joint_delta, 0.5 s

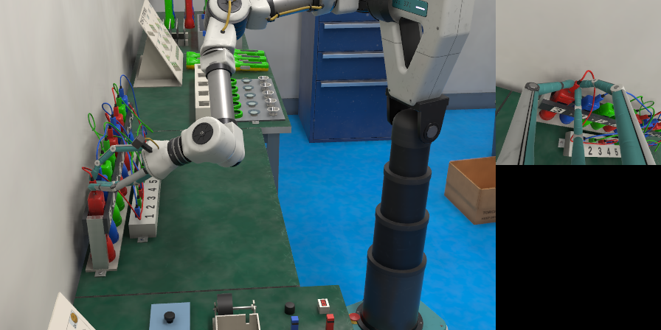R joints 88 8 -128 79 36 -87 -145, 784 -121 203, 72 -55 -43, -57 -82 11, 7, tips 0 -16 199, 8 3 198, -6 2 199. Torso joints 448. Base. Camera 1041 1111 863, -41 -79 -45, -89 46 0

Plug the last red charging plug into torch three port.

R488488486490486488512515t501530488i482478489m510480492 B500500500
